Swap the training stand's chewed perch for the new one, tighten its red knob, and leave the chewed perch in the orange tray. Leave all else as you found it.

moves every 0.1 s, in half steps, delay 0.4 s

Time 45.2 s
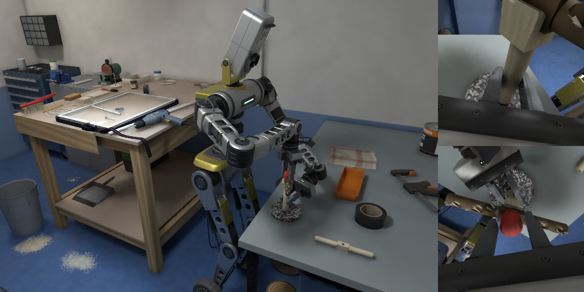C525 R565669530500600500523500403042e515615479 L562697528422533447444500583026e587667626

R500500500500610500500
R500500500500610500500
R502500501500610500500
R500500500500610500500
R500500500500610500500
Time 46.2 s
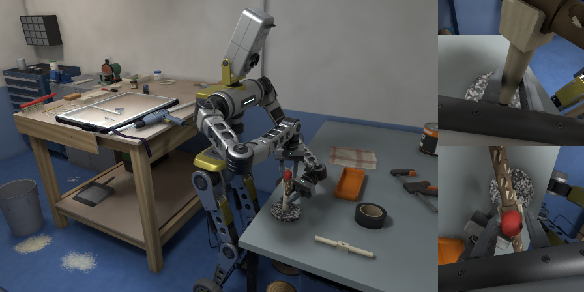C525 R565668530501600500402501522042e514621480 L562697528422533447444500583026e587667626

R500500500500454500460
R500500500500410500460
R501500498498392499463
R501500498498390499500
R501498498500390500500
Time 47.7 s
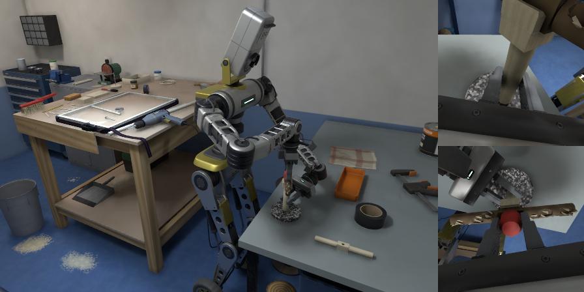C525 R565668530499600500516500401031e515615479 L562697528422533447444500583026e587666626

R500498500501390498500e500482497
R500498500501390498500
R502496501500388500500
R502496501500388500500
R500496500500390500500
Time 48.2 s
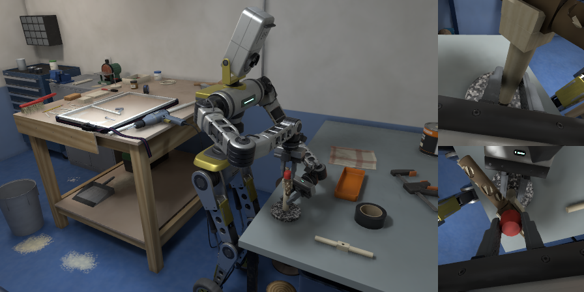C525 R565668530499600500588500452031e515614479 L562697528422533447444500583026e587667626

R500496500500390500500 L500500500500500500500
R500496500500390500500
R500496500500390500500
R500496500500390500500
R500496500500390500500
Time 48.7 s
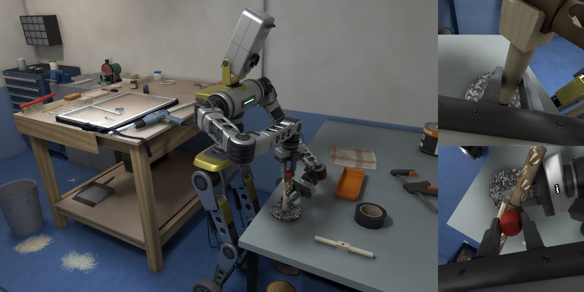C525 R565668530500600499587500550031e515611478 L562697528422533447444500583026e587667626

R500496500500390500500
R500496500500390500500e502488501
R500496500500398500500
R500496500500436500500
R500496500500476500500
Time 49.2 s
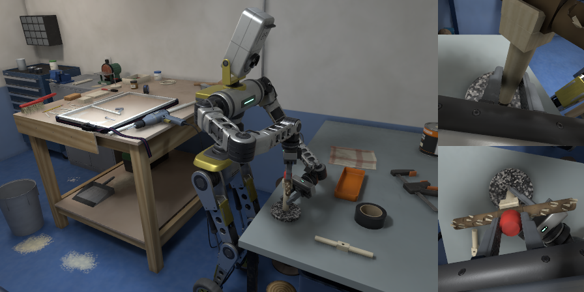C525 R565668530500600500493501600031e515610478 L562697528422533447444500583026e587667626

hold
hold
R500496500500546500511
R500496500500590500500
R499498502502608501500
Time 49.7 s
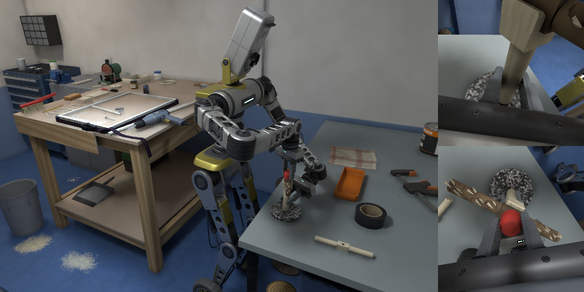C525 R566668530501600500447501585031e515608478 L562697528422533447444500583026e587666626

R497502500502610501500e500500500
R498502499500610500500
R500500500500610500500
R499500502500610500500
R499502502500610500500
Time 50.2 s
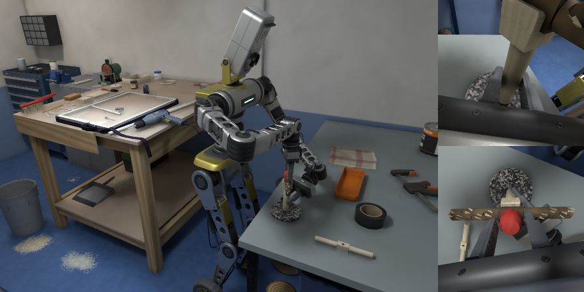C525 R566668530500600500506500600042e515609478 L562697528422533447444500583026e587666626

R500500500500610500500
R500500500500610500500
R500500500500610500500
R500500500500610500500
R500500500500610500500
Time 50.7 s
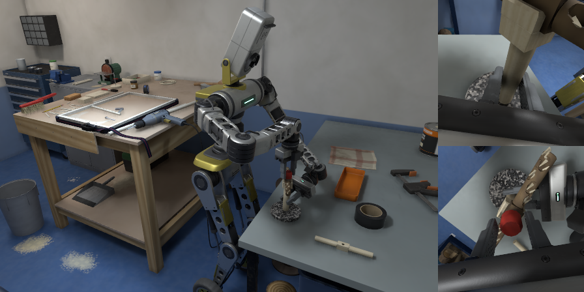C525 R565668530500600500593500538042e515611478 L562697528422533447444500583026e587667626

R500500500500608500500
R500502500500608500500e498500499
R500500500500610500500
R500500500500610500500
R499500502500610500500
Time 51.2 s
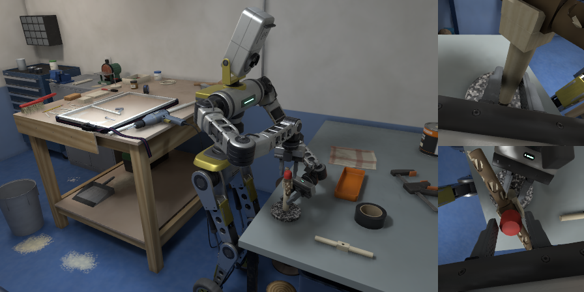C525 R565668530500600500586500450042e515613479 L562697528422533447444500583026e587667626

R500500500500610500500
R500500500500610500500
R500500500500610500500
R500500500500610500500
R500502500499610502500
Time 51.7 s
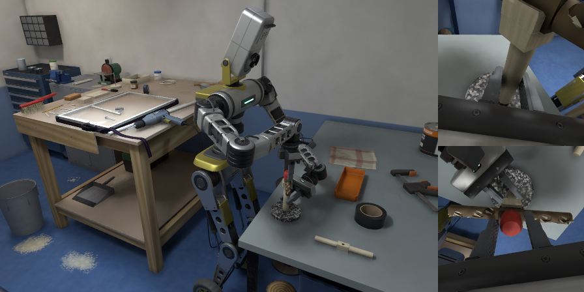C525 R565668530500600500503500400042e515615479 L562697528422533447444500583026e587667626

R500500500500610500500
R502500501500610500500
R500500500500610500500e500502500
R500500500500610500500
R500500500500602500500
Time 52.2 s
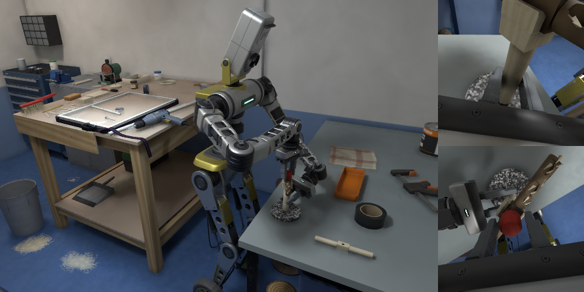C525 R565668530500600501411500454042e514619479 L562697528422533447444500583026e587667626

R499500502500564500500
R500500500500524500500
hold
hold
R500500500500454500460
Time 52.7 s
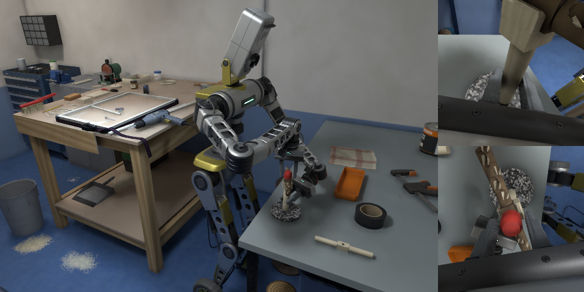C525 R565668530501600500407500536042e514620479 L562697528422533447444500583026e587667626

R499500502500410500460
R500500500500392500469
R500500500500390500500
R500500500500390500500
R500500500500390500500
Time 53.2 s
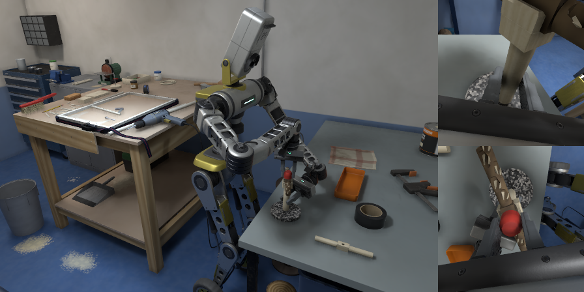C525 R565668530501600500400501510031e514620479 L562697528422533447444500583026e587667626

R500500500500390500500
R500498500500388500500
R500498500500388500500e504486501
R500498500500390500500
R500498500500390500500
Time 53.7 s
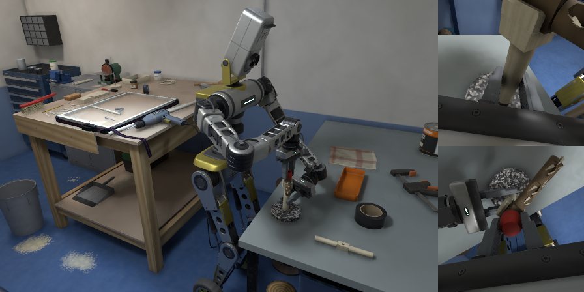C525 R565668530500600501439501421031e514617479 L562697528422533447444500583026e587667626

R500498500500390500500
R500498500500390500500
R500498500500390500500
R500498500500390500500
R500498500500390500500e503486500
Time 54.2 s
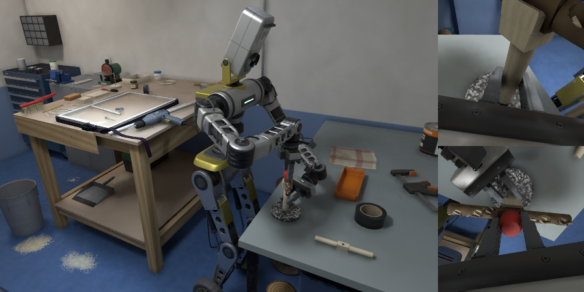C525 R565668530499600500536501407031e515615479 L562697528422533447444500583026e587666626

R500498500500390500500
R500498500500390500500
R500498500500390500500
R500498500500390500500
R500498500500390500500
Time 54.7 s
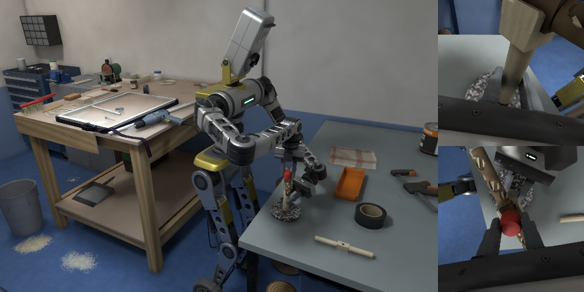C525 R565668530499600499598500481031e515612479 L562697528422533447444500583026e587666626

R500498500500390500500
R500498500500390500500
R500498500500390500500
R500498500500390500500
R500500500500390500500
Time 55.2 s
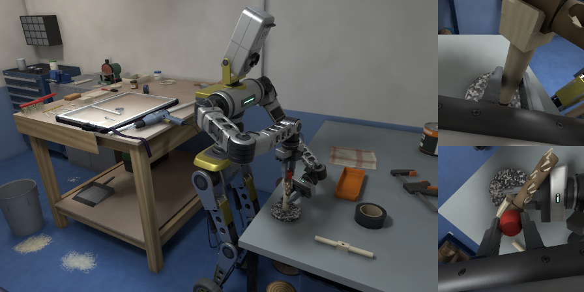C525 R565668530500600499575500566031e515611479 L562697528422533447444500583026e587666626

R499500502500390500500e500490500
R499500502500396500500 Le500504500
R500500500500434500500
hold
R500498500500496500500
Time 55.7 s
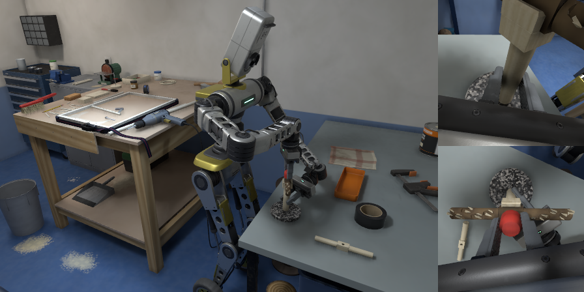C525 R565668530501600500483500599031e515609478 L562697528422533447444500583026e587666626

hold
hold
R500496500 L500500500500500500529
R500490500
R500478500e501478498
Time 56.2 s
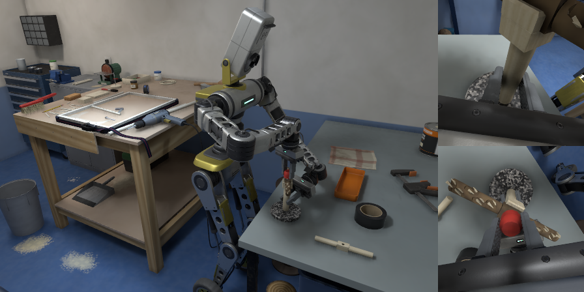C525 R565668530501600500446500584031e515609478 L562697528422533447444500583026e587667626

R500468500e503476500 Le500500500
R500456500
R500452500 L503496502
R500464500 L511496508
R500476500 L524490515
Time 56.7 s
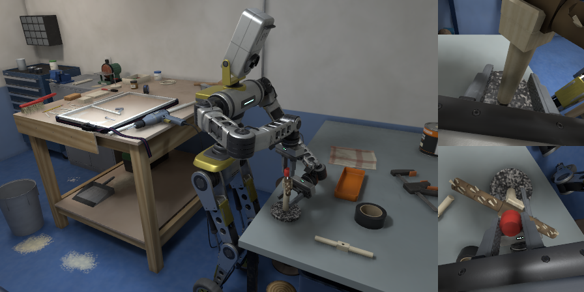C525 R565665530501600500446500584031e515607478 L562697528422533447444500583055e587667626

R500486500 L537484523
L545480529
L550480533
L546482532
L535486524
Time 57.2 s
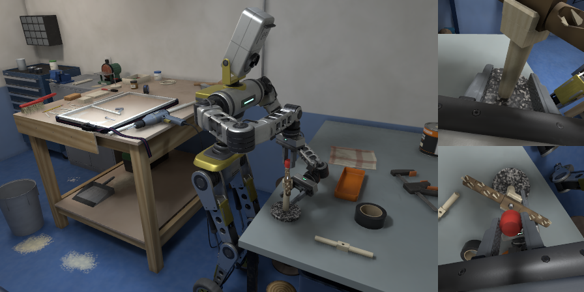C525 R565655530501600500446500584031e515602478 L566695531422533447444500583055e588666628

L524490515
hold
L503498502
hold
hold
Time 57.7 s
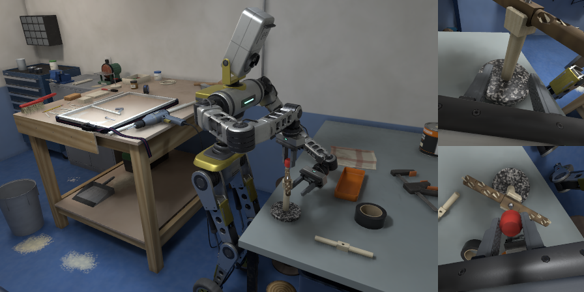C525 R565655530501600500446500584031e515601478 L577691538422533447444500583055e594663634

R511490496498502496500 L509490504502498501496
R522474491497504490500 L519476512506496502500
R536454485496506482500 L534458521510494503500
R548438476495508474500 L547442531515490504500
R558428474494508468500 L553432536520488507500
R561424473494508465500 L554428538522486507500
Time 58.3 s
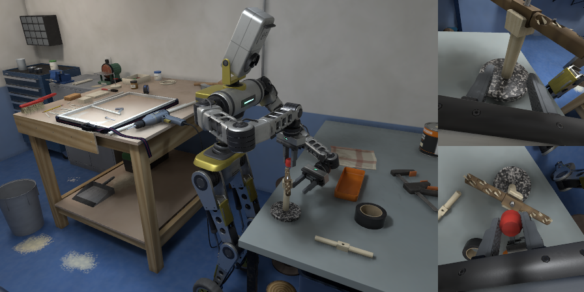C525 R567653529503600499447502585031e515601478 L579689540422533447443499582051e595663635

R562424472495510466500 L551428536524484508500
R562424472495510466500 L545430534526484509500
R562426472495508466500 L533438530527482511500
R561428473495508466500 L522446524527480511500
R561428473497508465500 L507458518527478511500
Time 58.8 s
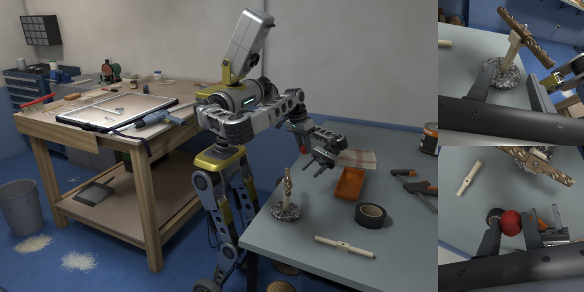C525 R582634523531595493457520588031e513593478 L593670549427539444434480573051e604653646

R559430472497508465500 L493472510527478511500
R558432474498508466500 L476486502527478511500
R553440477499506469500e500488503 L464498495524478511500
R539454482500504477500 L448512488524478511500
R525470487499504484500 L438522483524476511500
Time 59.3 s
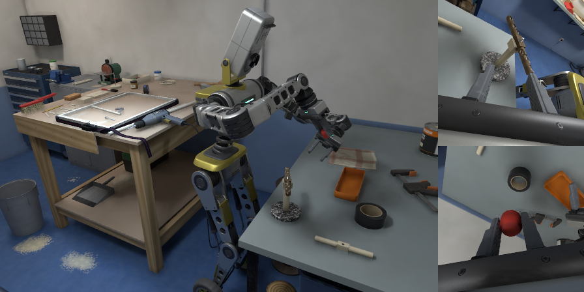C525 R597616516556582488471533590031e513590478 L598658555433546442426460554051e608646652

R512486494 L430530477523478510500
R504496498500500497500 L430532477518480509500
L445528480514486508500
L464520488509490504500
L482510494
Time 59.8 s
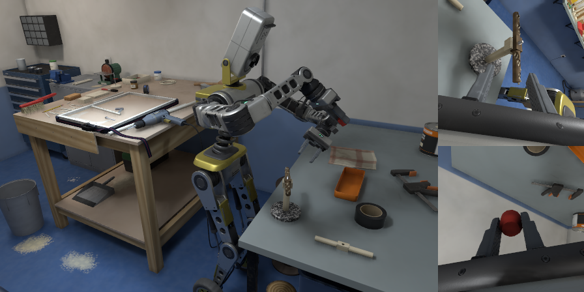C525 R608603511571568484484539591031e513587479 L583661551441554440422442524051e608645655

hold
hold
hold
L498504496
L492510491502500501500
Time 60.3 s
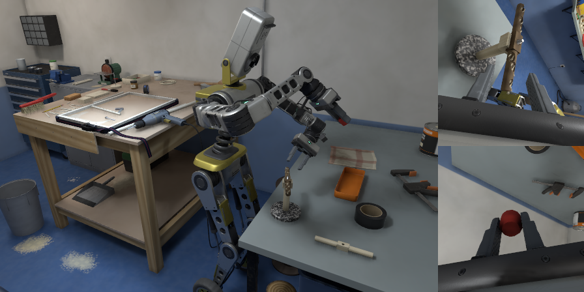C525 R608603511572568484484539591031e513587479 L574665548444557439423438513051e607648653

L485516484
L480520480
L479522479
L479522479
L480520480
L485516481
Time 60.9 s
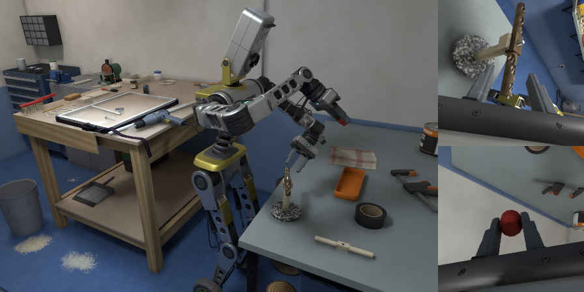C525 R608603511572568484484539591031e513587479 L572668545444557440423437513051e606650649

L488512486
L492508491
L495504496
L498502499
hold
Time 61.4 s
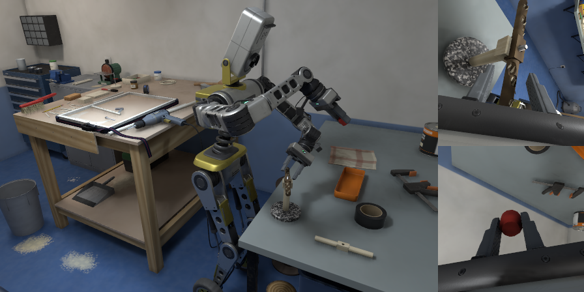C525 R608603511572568484484539591031e513587479 L567673540444557440423437513051e604653644

hold
L500500500500500500460
L500500500500500500460
L500500500500500500464
hold
hold
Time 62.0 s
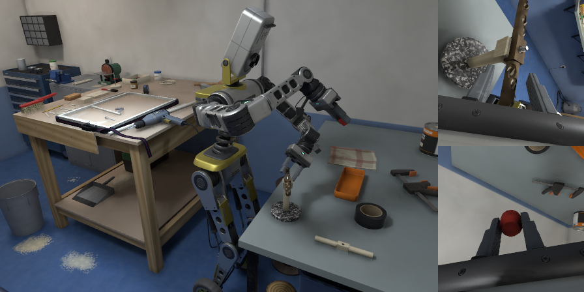C525 R608603511572568484484539591031e513587479 L566674540444557440423437513051e604654644

hold
L500498500
L500494500
L500484500
L502476501
L502470501
L500464500
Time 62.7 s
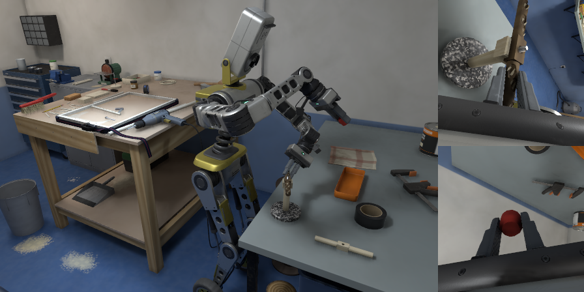C525 R608603511572568484484539591031e513587479 L566674540444557440423437513019e604654644

L500458500
L500450500
L500454500
L498462499
L498476499
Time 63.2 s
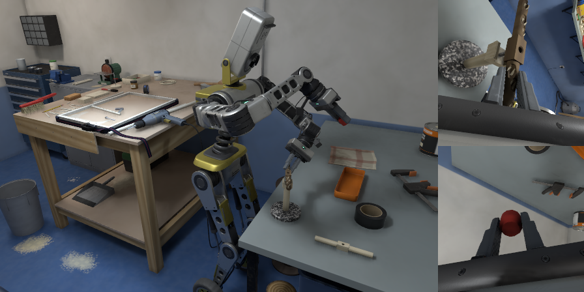C525 R608603511572568484484539591031e513587479 L566665540444557440423437513019e606651642

L500488500
hold
hold
hold
L508496496504498501500
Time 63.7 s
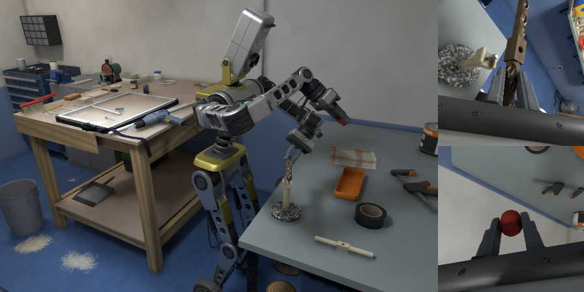C525 R608603511572568484484539591031e513587479 L566656540444557440423437513019e609648640

L516492492510494500500
L528484486517488501500
L539480482524484501500
L546476479530480500500
L549476479530478500500
L549478482530478500500
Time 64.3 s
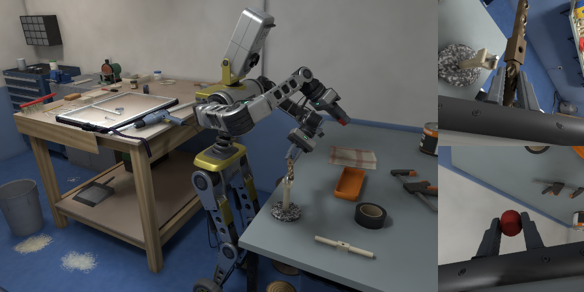C525 R608603511572568484484539591031e513587479 L569655539445560441423436507019e611645637

L546482485528476499500
L545484487527476498500
L547486488527476498500
L547488491528474496500
L546490492526474495500
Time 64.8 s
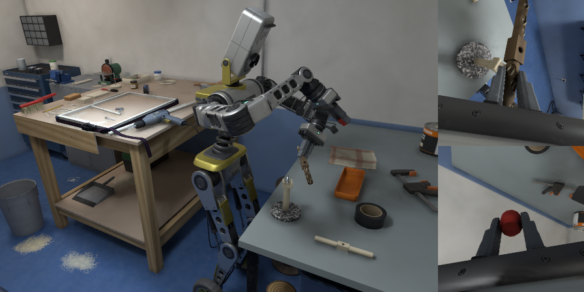C525 R608603511572568484484539591031e513587479 L581649533455574450425438475019e616635626

L544492495524474495500
L542494497524472495500
L544498498525472494500
L543500500523472493500
L540502503520472493500
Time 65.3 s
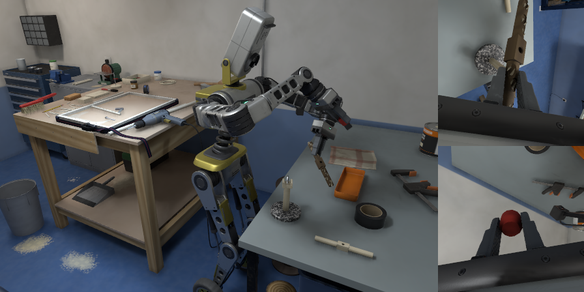C525 R608603511572568484484539591031e513587479 L592646531467586460432449447019e618626619

L541504506519470492500
L542506507520470490500
L541508509520470490500
L539510512518470489500
L538512513517470488500
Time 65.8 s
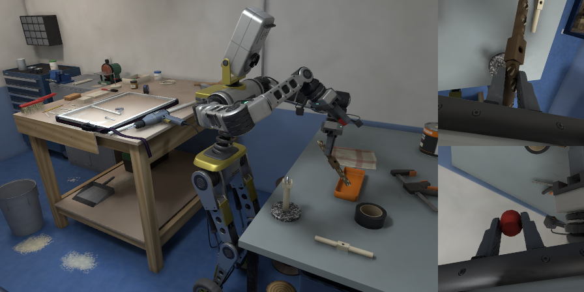C525 R608603511572568484484539591031e513587479 L604646531480594473448467422019e618619614

L536516515517470488500
L535518517517470488500
L537520518515468486500
L537522521514468485500
L535524524512470484500e503486502
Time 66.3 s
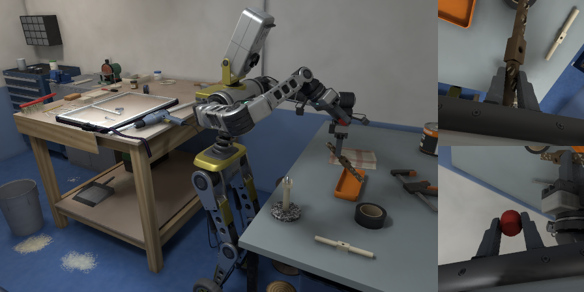C525 R608603511572568484484539591031e513587479 L615648534496599487470486406019e618614610

L535526527512470481500
L534528528512470481500
L533532530511470483500
L531534531509470482500
L532536534509470479500
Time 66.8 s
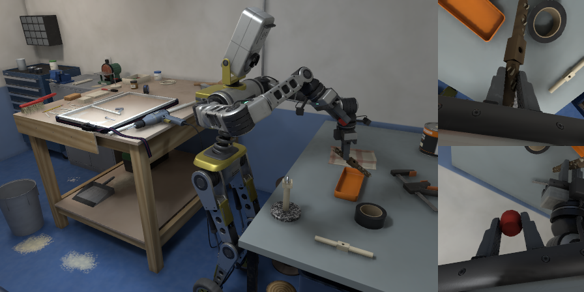C525 R608603511572568484484539591031e513587479 L625654540512599503501503400019e618611610

L529538535509470479500
L529540537509470479500
L530542540507472478500
L529544542505472476500
L526548542505472476500
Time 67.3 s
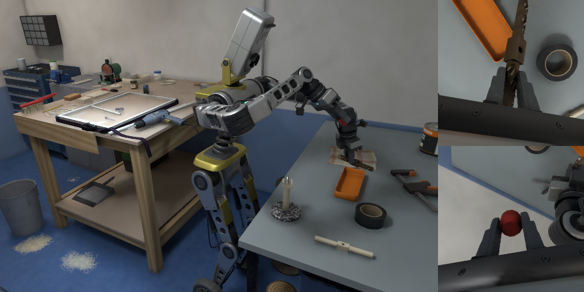C525 R608603511572568484484539591031e513587479 L634663548527595517530509405019e618614611

L526550545504474475500
L525552547502474474500
L524552548502474474500
L524552548502476474500
L522550544501480476500
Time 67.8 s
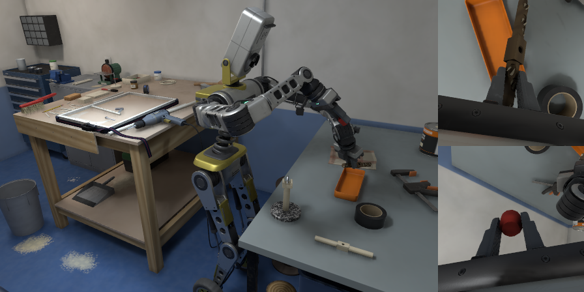C525 R608603511572568484484539591031e513587479 L641674558538587530554506416019e618619613

L515538534502484481500
L510524523501490488500
L504512511499494494500
hold
L500500500500500500500
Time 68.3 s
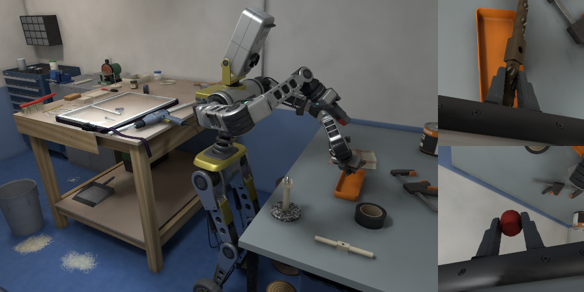C525 R608603511572568484484539591031e513587479 L647688571550576542571492430019e617627617

hold
L500500500
L499508502
L499518502
L498534503503500500500
L498546503
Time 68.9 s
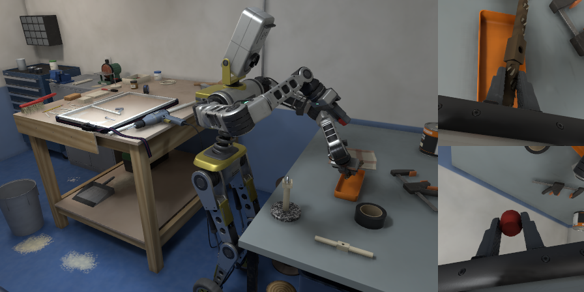C525 R608603511572568484484539591031e513587479 L649692574552573544574488434019e616629618

L499550502500502500500
L499548502
L500540500
L500532500
L500522500
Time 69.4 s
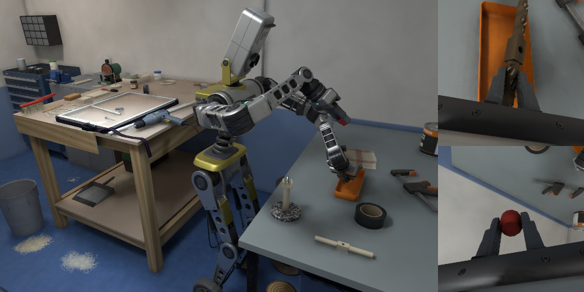C525 R608603511572568484484539591031e513587479 L648700575552573545574489434019e615632617

L499514502
hold
hold
hold
L501498498500500500510
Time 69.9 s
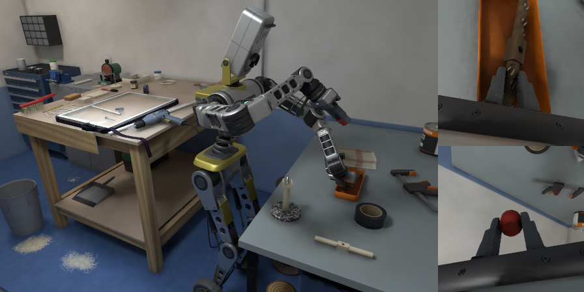C525 R608603511572568484484539591031e513587479 L648709575552573545574489433019e612637615

hold
L500500500
hold
hold
hold
hold
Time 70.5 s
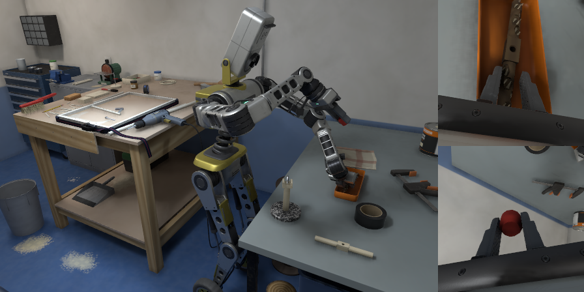C525 R608603511572568484484539591031e513587479 L648709575552573545574489433029e612637615

L498498499
L497494498
L495488494
L492478491
L487464490
L487450490
L490442490502500501500
L493444492502506501500
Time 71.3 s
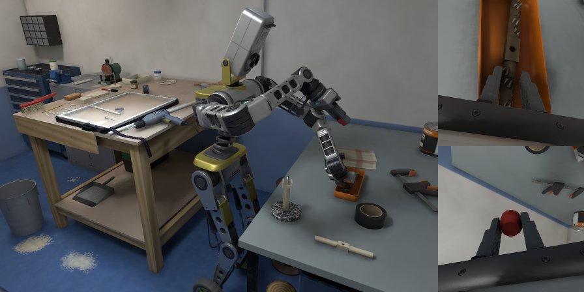C525 R608603511572568484484539591031e513587479 L648707574552573545574488433029e612636614

L496454495503516502500
L499470494504526501500
L502482494504532501500
L504486495506534502500
L504488498507534500500
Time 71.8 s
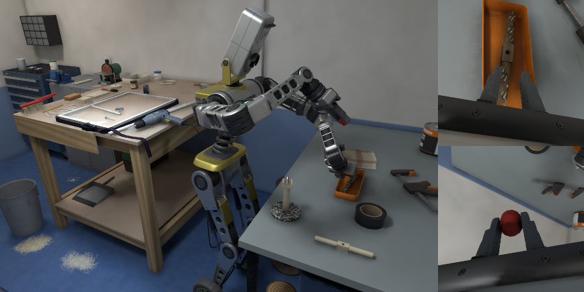C525 R608603511572568484484539591031e513587479 L645694571553573543571489431029e616630617

L502492497504530501500
L501494496503522500500
L501496498503512500500
L500498500
hold
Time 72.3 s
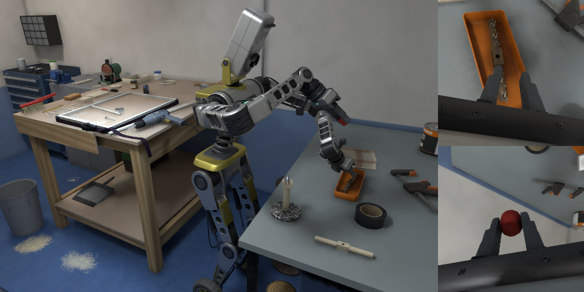C525 R608603511572568484484539591031e513587479 L645689570563572530548494412029e619626623

hold
hold
B500500494
B500500482
R500500500 B499500469
R498500499 L498500496 B498500457
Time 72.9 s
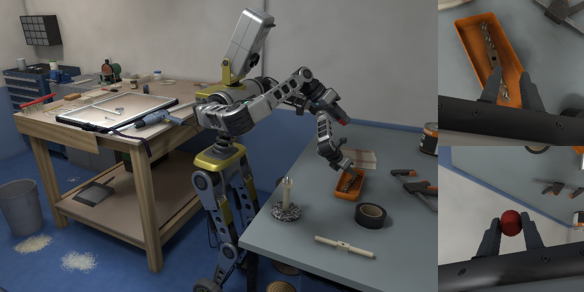C525 R608603511572568484484539591031e513587479 L645688570565571525541495409029e619625624

B498500447
R497500498 B499500438
B499500431
R498500499 L500500497 B498500426
B497500423
